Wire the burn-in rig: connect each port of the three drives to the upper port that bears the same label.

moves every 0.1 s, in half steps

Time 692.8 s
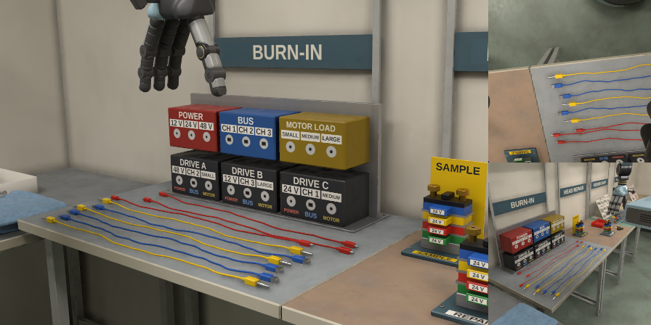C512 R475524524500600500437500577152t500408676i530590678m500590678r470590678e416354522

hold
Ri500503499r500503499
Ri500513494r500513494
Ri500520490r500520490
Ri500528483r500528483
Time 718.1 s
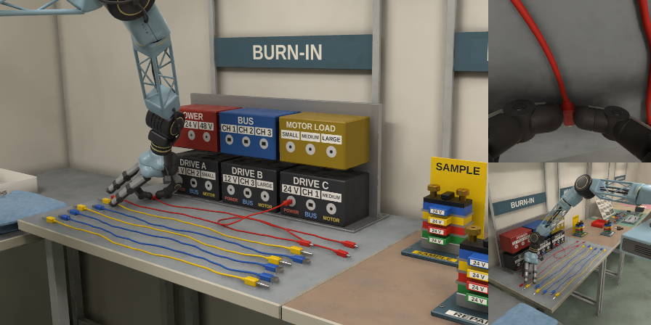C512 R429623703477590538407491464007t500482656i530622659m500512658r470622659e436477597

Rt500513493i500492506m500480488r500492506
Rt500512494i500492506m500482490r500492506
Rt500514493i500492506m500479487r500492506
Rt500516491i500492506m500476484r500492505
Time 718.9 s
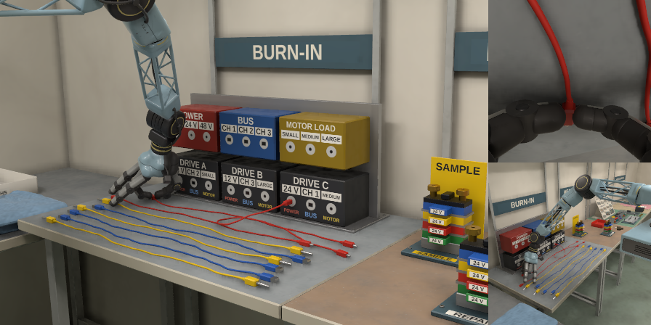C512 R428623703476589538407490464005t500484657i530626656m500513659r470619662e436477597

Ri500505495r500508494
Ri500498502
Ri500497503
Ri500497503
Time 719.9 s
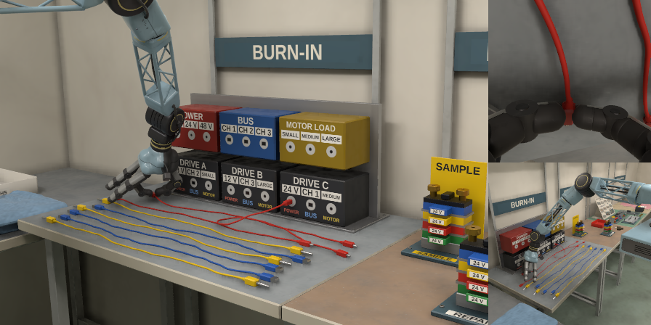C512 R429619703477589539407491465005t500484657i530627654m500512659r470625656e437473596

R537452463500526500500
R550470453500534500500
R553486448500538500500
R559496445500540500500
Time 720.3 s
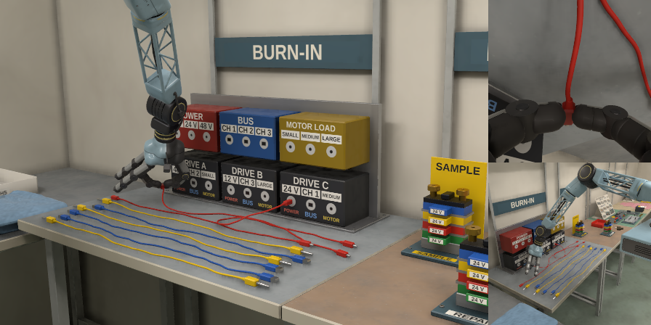C512 R439612694487589543401491487005t500484657i530627654m500512659r470625656e438460592

R559496445500540498500
R557496446500540498500
R557496448500540498500
R557498448500540500500
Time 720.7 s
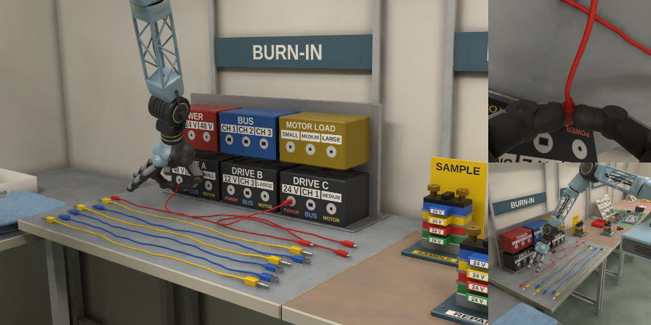C512 R451612683500589545402492516005t500484657i530627654m500512659r470625656e437452590

R557496448500540498500
R557496448500540498500
R558494450500540498500
R556496450498538500500
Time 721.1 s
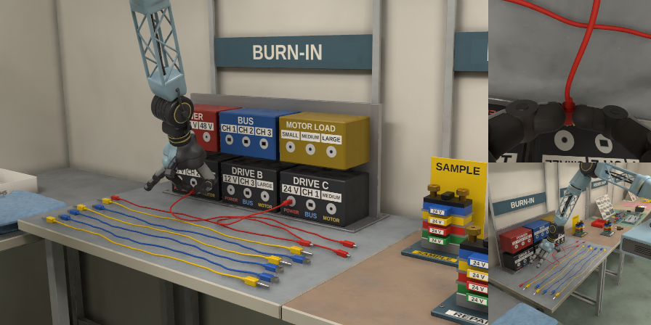C512 R462611674512589544409492540005t500484657i530627654m500512659r470625657e435447590

R554498456498536498500
R553500474500530498500
R552506493500524498500
R544508508498514500500
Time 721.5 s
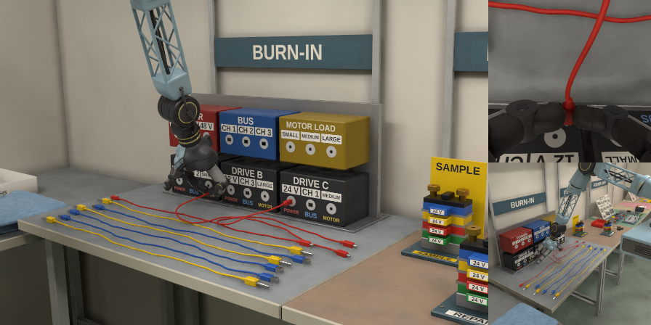C512 R474611666522589539421493561005t500484657i530627654m500512659r470625657e433446593

R530508516498506500500
R516504512500502498500
hold
hold
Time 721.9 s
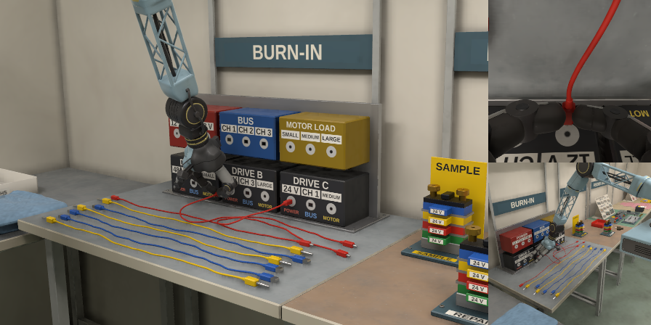C512 R479612668524589538424493564005t500484657i530627654m500512659r470625657e432448595

hold
R505500507
R510498513
R512498516
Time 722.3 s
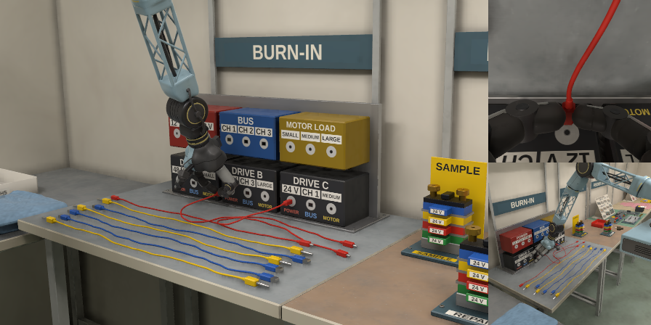C512 R480612670524589538424493564005t500484657i530627654m500512659r470625657e431449596

R512498516
R512498514
R514498514500498500500
R512498511500496500500
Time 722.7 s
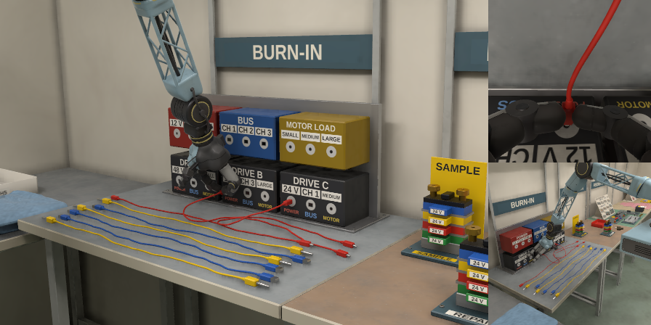C512 R483612673524589538423493564005t500484657i530627654m500512659r470625657e431451597

R509500507500494500500
R509498505500494500500
R507500505500494500500
hold
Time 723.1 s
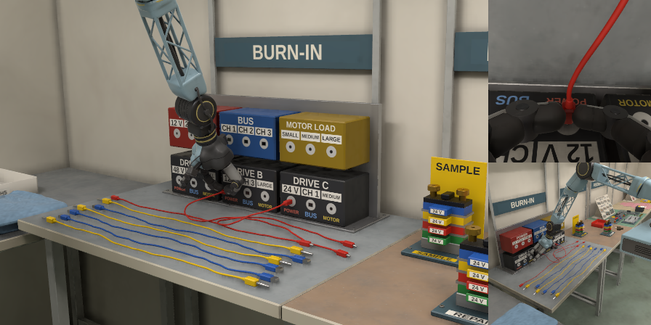C512 R484612674522590539421493561005t500484657i530627654m500512659r470625656e433452595

hold
hold
hold
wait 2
R507500507
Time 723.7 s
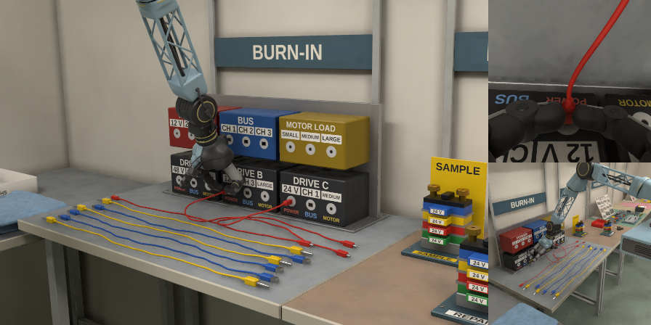C512 R484612674522590539420493560005t500484657i530627654m500512659r470625656e433452595

R512500511502500500500
R514500516
R517500518504500497500
Ri500499501r500506494
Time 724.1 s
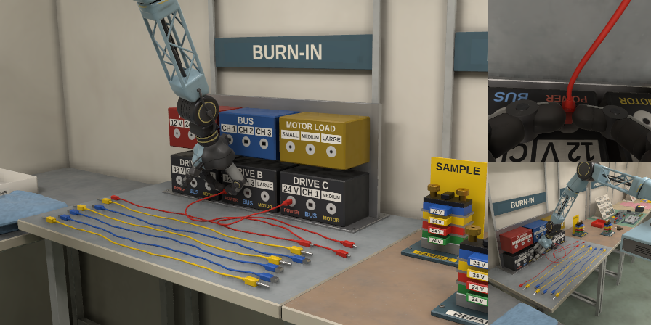C512 R485612675522589540420493559005t500484657i530627654m500512659r470626656e434453594

hold
R512498512
Rr500502498
Rt500513492m500478486r500501498
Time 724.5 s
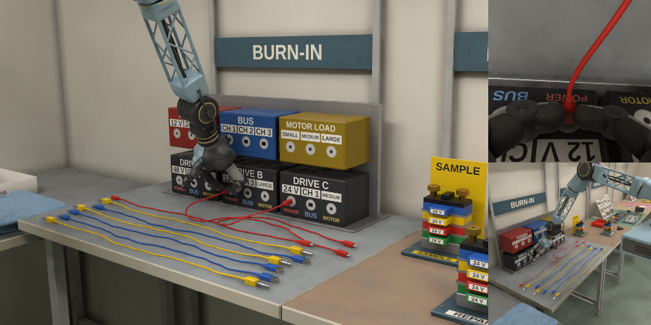C512 R485612675522589540420493559005t500484657i530626655m500513659r470631651e434453594

R507500507500502500500t500505498m500491496r500500501
R502500502t500499500m500499500
R502500502m500501500
R500498502t500499500
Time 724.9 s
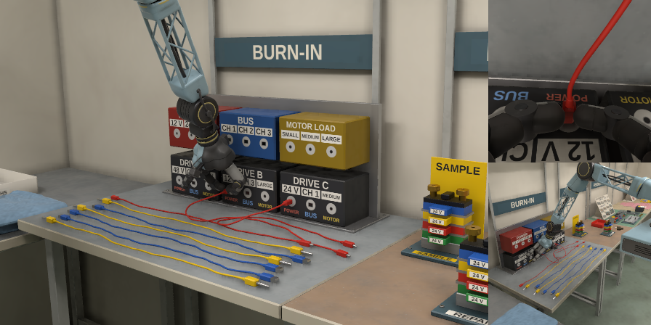C512 R485612675522589540420493560007t500483657i530626655m500514660r470631651e434453594

R494482499t500499500r500499501
R483464496500498500500t500497500m500502500
R459454498500490502500t500493500m500507500r500498502
R436458503498480502500i500499501m500508500r500497503
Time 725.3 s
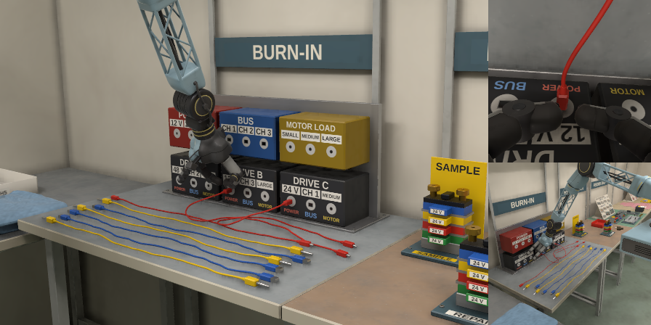C512 R483607674522589541419493558010t500481657i530626655m500515660r470630652e433447592

R417476512498470502500r500496504
R404492523499464504500i500499501
R399504526497462505500i500499501
R399506526497462505500r500498501
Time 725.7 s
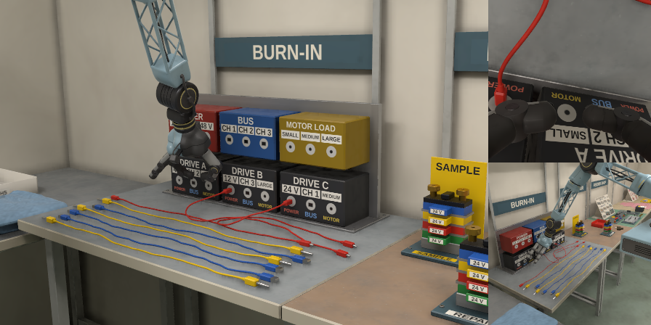C512 R465603678511589543409492540022t500476657i530625656m500522660r470626656e433442590

R397506526499462504500t500500501r500499501
R399506526499462504500e497508508
R399506526496460503500e492508515
R393506531496460503500e491512519
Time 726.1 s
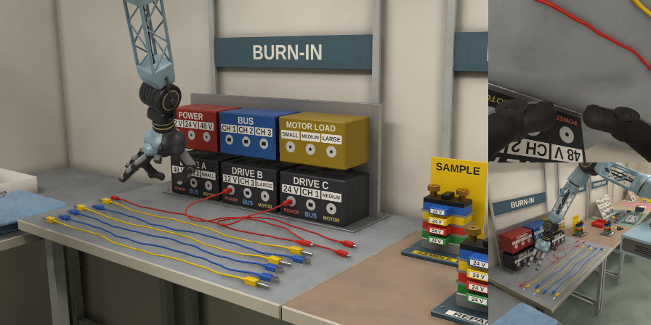C512 R441604683496591542401491511023t500476658i530625657m500522660r470625656e432444592

R395506529496460503500e491514519
R399506526496462503500e489516522
R399506526496462503500e485516526
R399506528496462503500e482518531
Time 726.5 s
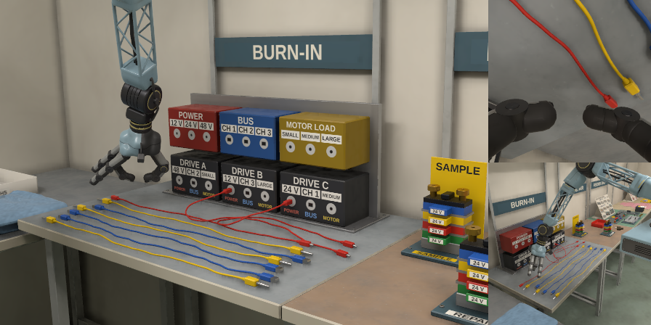C512 R419605689484592537402490483023t500476658i530625657m500522660r470625657e429446597

R405506527498464502500e480518531
R413510524498468502500
R428516520498474502500
R444524516498480500500
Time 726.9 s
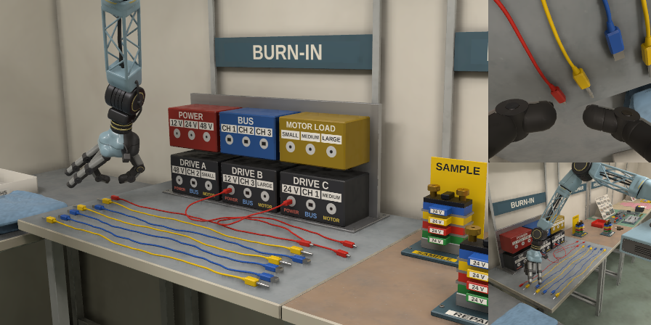C512 R401608694475592531409489461023t500476658i530625657m500522660r470625657e425450604

R465528511498486500500
R480528505
R496518501
hold
